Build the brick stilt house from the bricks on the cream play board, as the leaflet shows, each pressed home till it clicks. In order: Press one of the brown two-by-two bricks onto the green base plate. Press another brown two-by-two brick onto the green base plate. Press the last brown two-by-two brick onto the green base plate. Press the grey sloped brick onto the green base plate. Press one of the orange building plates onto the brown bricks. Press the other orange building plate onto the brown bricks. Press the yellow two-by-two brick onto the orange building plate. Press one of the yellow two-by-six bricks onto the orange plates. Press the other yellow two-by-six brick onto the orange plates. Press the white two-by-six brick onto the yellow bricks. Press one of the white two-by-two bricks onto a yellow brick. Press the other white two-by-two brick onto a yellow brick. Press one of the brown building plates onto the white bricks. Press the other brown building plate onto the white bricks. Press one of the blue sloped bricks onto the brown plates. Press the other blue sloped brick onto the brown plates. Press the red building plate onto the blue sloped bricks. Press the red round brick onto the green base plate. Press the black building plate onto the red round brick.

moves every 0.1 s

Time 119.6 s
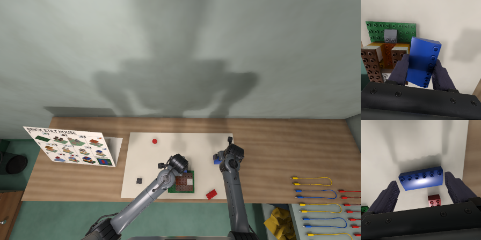C567 R564724284500600500600500503094e552644199 L496710267500600500523500597047e431645205 E500568

L501497481499541500500
L501497481499541500500
L501498481500541500500
L501498480500541500500
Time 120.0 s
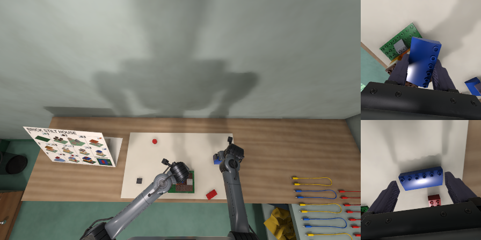C567 R564723284500600500600500503094e552644199 L497709259500600500576500564047e427644202 E500568

L501499481500540500500
L502499483500536500500
L501500486500531500500
L500500489499523500500
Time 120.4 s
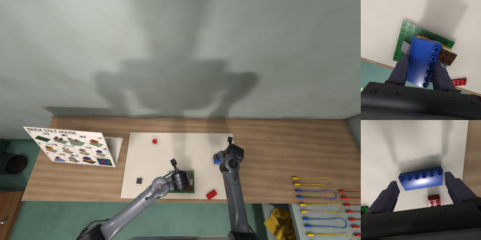C567 R564724284500600500600500503094e552644199 L497708251500600501599500514047e424643201 E500568

L500500493499514500500
L501502497500507500500
L501504499
hold
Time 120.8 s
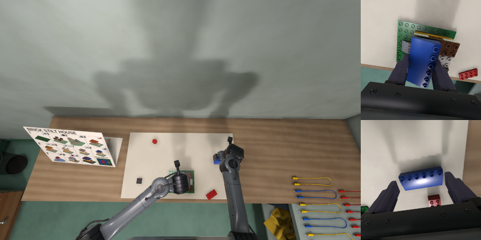C567 R564724284500600500600500503094e552644199 L497709249500600500600500499047e424643201 E500568

hold
hold
L499505500
L499509500
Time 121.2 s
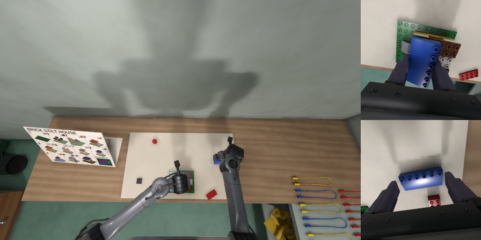C567 R564724284500600500600500503094e552644199 L497711249500600500600500500047e423643202 E500568

L499508500
L500506500
L500507500
L500509500
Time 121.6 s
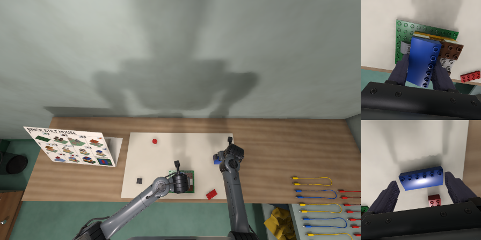C567 R564724284500600500600500503094e552644199 L497713249500600500600500500047e423644203 E500568

L500512500
L500515500
hold
hold
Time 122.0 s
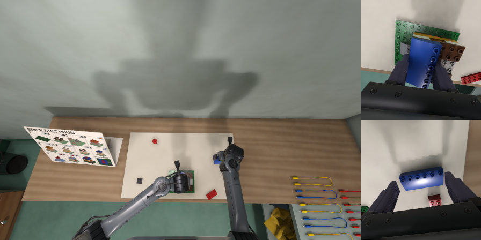C567 R564724284500600500600500503094e552644199 L497714249499600500600501500047e423644204 E500568

hold
R501502500 L500505500
R501505500 L500502500
R501506500 L500501500
R500507501
